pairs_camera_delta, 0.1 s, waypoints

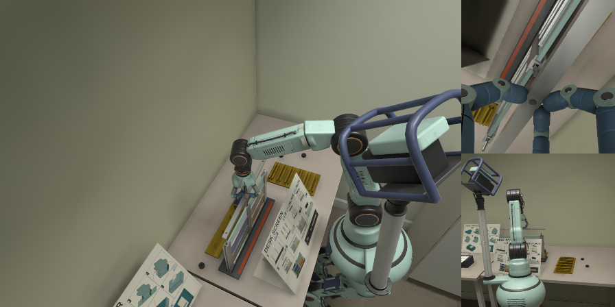R 59 169 1198, 9 68 72, -90 -25 35, 14, tips 0 -20 132, 9 9 129, -8 9 129. Base. Camera 1266, -8 -69 -72

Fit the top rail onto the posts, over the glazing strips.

position x=+2 y=+23 z=+2 rotation rx=-0.6 ry=+1.0 rz=+1.2 grip=-14 thumb thumb_x=+0 thumb_y=+10 thumb_z=-6 index index_x=-4 index_y=-6 index_z=-4 middle middle_x=+4 middle_y=-7 middle_z=-4 | base forward=+0 left=+0 turn_left=+0.0
